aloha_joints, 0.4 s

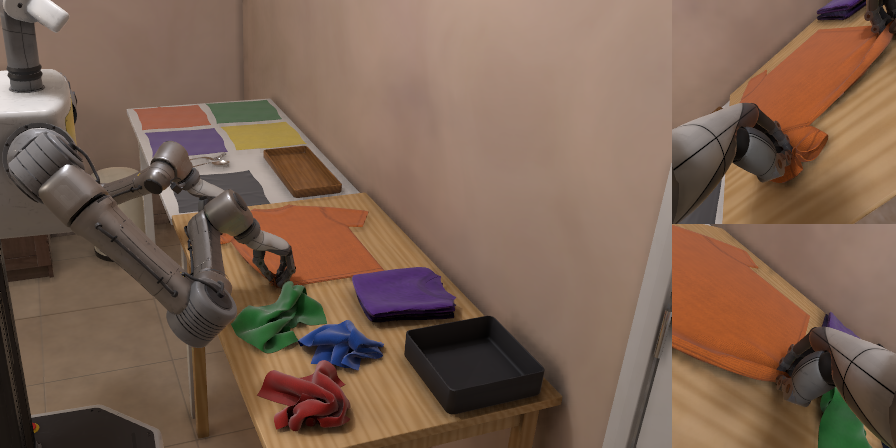R joints 39 34 -68 120 12 -90 79, 547 -59 796, 0 0 -100, 100 6 0, 0, tips 19 50 129, 24 64 134, 6 63 133, -11 63 131. L joints -1 29 -29 137 3 -90 38, 458 233 795, 0 0 -100, -100 3 0, 0, tips 19 -52 128, 24 -61 134, 6 -62 133, -11 -63 131. Torso joints 699. Base. Camera 180 -1642 1747, 28 85 -44, 95 -30 4
[-0.011, 0.501, -0.498, 2.385, 0.056, -1.570, 0.661, 0.00, 0.019, -0.052, 0.128, 0.024, -0.061, 0.134, 0.006, -0.062, 0.133, -0.011, -0.063, 0.131, 0.687, 0.592, -1.186, 2.095, 0.212, -1.567, 1.384, 0.00, 0.019, 0.050, 0.129, 0.024, 0.064, 0.134, 0.006, 0.063, 0.133, -0.011, 0.063, 0.131, 0.699, 0.000, 0.000, 0.000]

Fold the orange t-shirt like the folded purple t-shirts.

[0.000, 0.499, -0.496, 2.374, 0.061, -1.569, 0.660, 0.00, 0.019, -0.062, 0.124, 0.022, -0.050, 0.130, 0.006, -0.057, 0.132, -0.011, -0.060, 0.131, 0.691, 0.589, -1.182, 2.080, 0.218, -1.558, 1.379, 0.00, 0.021, 0.073, 0.117, 0.022, 0.043, 0.127, 0.006, 0.053, 0.130, -0.011, 0.060, 0.131, 0.699, 0.000, 0.000, 0.000]
